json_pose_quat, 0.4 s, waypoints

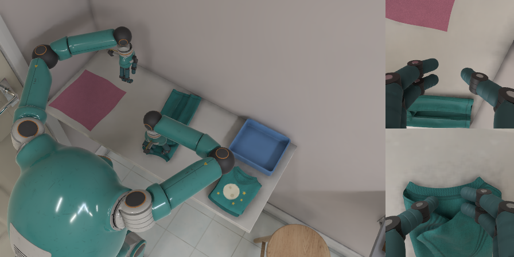R 387 -53 824, 0 0 -100, -19 98 0, 28, tips 0 -23 145, 12 22 147, -12 22 147. L 576 218 935, 0 -1 -100, 98 21 0, 28, tips 0 23 145, 12 -22 147, -12 -22 146. Base. Camera -169 -593 2280, 43 28 -86, 56 -83 1
{"right": {"position": [0.387, -0.053, 0.824], "rotation": [0.002, 0.097, -0.995, -0.001], "gripper": 0.028, "thumb": [0.000, -0.023, 0.145], "index": [0.012, 0.022, 0.147], "middle": [-0.012, 0.022, 0.147]}, "left": {"position": [0.576, 0.218, 0.935], "rotation": [0.004, 0.630, 0.776, -0.006], "gripper": 0.028, "thumb": [0.000, 0.023, 0.145], "index": [0.012, -0.022, 0.147], "middle": [-0.012, -0.022, 0.146]}, "base": [0.000, 0.000, 0.000]}

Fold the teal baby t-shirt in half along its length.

{"right": {"position": [0.384, -0.051, 0.817], "rotation": [0.001, 0.093, -0.996, -0.001], "gripper": 0.029, "thumb": [0.000, -0.024, 0.145]}, "left": {"gripper": 0.029, "thumb": [0.000, 0.024, 0.146], "index": [0.012, -0.023, 0.147], "middle": [-0.012, -0.023, 0.147]}}
